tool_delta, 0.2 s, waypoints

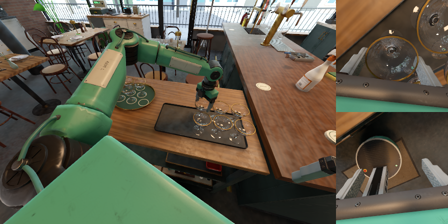R 340 283 28, 1 100 0, 84 -1 -53, 110. L 199 456 470, 1 100 0, 47 0 -88, 89. Base. Camera 563, 0 74 67, 100 1 0

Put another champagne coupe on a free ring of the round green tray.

R500500500500500500500 L499498488500500500495 B500500500
